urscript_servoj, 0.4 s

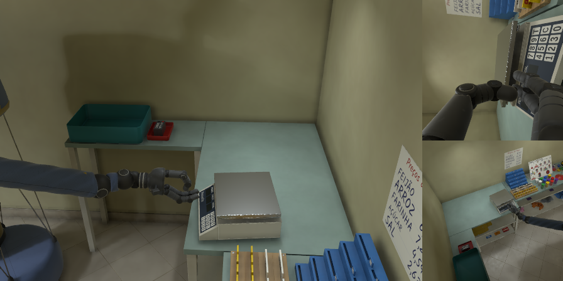R joints 70 46 -101 78 26 -27 -97, 1132 -349 172, 99 10 -9, -9 -1 -100, 1, tips 0 26 137, 15 50 177, -15 50 177. Torso joints 747. Base. Camera 1285 -1570 1048, -6 87 -49, 100 7 -1
servoj([1.2283, 0.7992, -1.7644, 1.3664, 0.4518, -0.4673, -1.6953])
rq_move(253)
set_thumb([0.000, 0.026, 0.137])
set_index([0.015, 0.050, 0.177])
set_middle([-0.015, 0.050, 0.177])
set_torso([0.747])
set_base([0.000, 0.000, 0.0000])

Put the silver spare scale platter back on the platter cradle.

servoj([1.2421, 0.8116, -1.7562, 1.3885, 0.4102, -0.4780, -1.6828])
rq_move(227)
set_thumb([0.000, -0.016, 0.172])
set_index([0.015, 0.036, 0.178])
set_middle([-0.015, 0.036, 0.178])
set_base([0.000, 0.000, 0.0002])
